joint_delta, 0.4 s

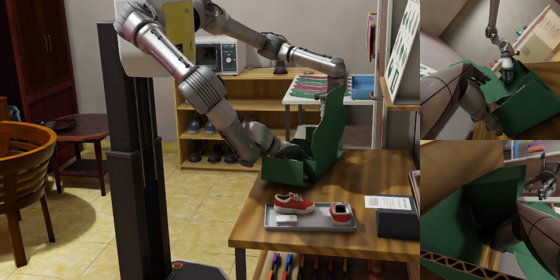R joints 58 38 -112 91 -35 -36 59, 590 -52 23, 72 -10 -68, 10 99 -5, 0, tips 18 44 133, 24 57 136, 7 56 133, -12 54 130. L joints 35 55 -44 80 140 -57 -104, 603 225 131, 20 -56 -80, 9 82 -56, 104, tips 9 10 133, 25 -112 135, 7 -113 135, -11 -114 132. Torso joints 900. Base. Camera 1006 -1643 673, -41 86 -30, 91 42 -5

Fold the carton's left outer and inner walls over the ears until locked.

R479490506475464483502500t505538478i496475487m499492496r500497498 L481397530313518394386500t500500500i500500500m500500500r500501500 B500500500
